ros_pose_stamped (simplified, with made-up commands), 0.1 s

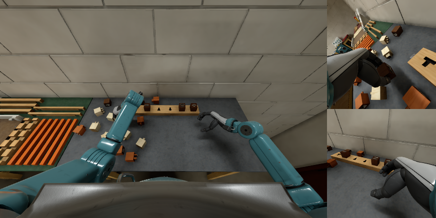R 413 -215 103, 1 62 -78, 100 0 1, 59, tips 15 10 125, 21 83 125, 4 84 125. L 468 235 81, 0 0 -100, -9 -100 0, 34, tips 15 -21 124, 21 -70 125, 4 -70 125. Base. Camera 107 0 641, 61 0 -79, 0 -100 0
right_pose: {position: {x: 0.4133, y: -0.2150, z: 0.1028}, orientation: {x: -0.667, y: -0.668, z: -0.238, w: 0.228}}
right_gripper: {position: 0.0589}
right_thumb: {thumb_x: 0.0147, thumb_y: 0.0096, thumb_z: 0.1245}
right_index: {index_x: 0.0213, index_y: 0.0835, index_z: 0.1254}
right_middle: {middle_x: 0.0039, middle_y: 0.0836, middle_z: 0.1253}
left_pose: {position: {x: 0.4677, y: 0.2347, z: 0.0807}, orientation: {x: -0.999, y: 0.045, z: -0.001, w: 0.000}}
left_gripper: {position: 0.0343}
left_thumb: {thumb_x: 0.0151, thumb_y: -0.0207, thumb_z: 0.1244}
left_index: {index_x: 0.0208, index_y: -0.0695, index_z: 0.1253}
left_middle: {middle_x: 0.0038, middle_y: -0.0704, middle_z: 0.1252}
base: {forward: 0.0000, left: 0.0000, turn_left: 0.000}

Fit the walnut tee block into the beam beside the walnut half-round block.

right_pose: {position: {x: 0.4133, y: -0.2150, z: 0.1029}, orientation: {x: -0.667, y: -0.668, z: -0.238, w: 0.228}}
right_gripper: {position: 0.0594}
right_thumb: {thumb_x: 0.0148, thumb_y: 0.0093, thumb_z: 0.1245}
right_index: {index_x: 0.0212, index_y: 0.0837, index_z: 0.1254}
right_middle: {middle_x: 0.0040, middle_y: 0.0837, middle_z: 0.1253}
left_pose: {position: {x: 0.4579, y: 0.2066, z: 0.0935}, orientation: {x: -0.985, y: 0.175, z: 0.001, w: 0.000}}
left_gripper: {position: 0.0196}
left_thumb: {thumb_x: 0.0173, thumb_y: -0.0468, thumb_z: 0.1169}
left_index: {index_x: 0.0202, index_y: -0.0522, index_z: 0.1204}
left_middle: {middle_x: 0.0041, middle_y: -0.0623, middle_z: 0.1225}
base: {forward: -0.0001, left: 0.0001, turn_left: 0.000}
